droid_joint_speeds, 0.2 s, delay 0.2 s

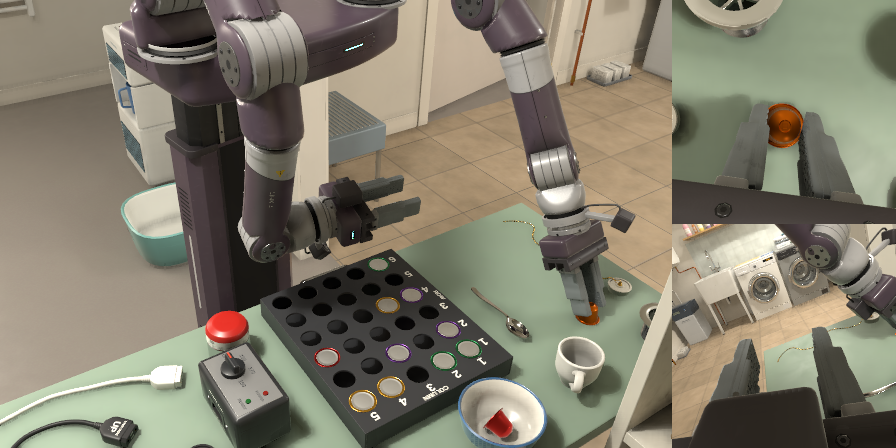R joints 6 62 63 68 -80 -95 -3, 350 -1 176, 29 96 4, 95 -28 -16, 44. L joints -2 64 57 29 -56 -1 -127, 598 172 27, 50 -3 -87, -7 -100 -1, 26. Torso joints 858. Base. Camera 933 -636 722, -62 53 -57, 65 76 0

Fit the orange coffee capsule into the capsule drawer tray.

[0.00, 0.00, 0.00, 0.00, 0.00, 0.00, 0.00, 0.53, 0.00, -0.03, 0.02, 0.01, 0.00, 0.00, 0.00, 0.77, 0.000, 0.000, 0.000, 0.00]
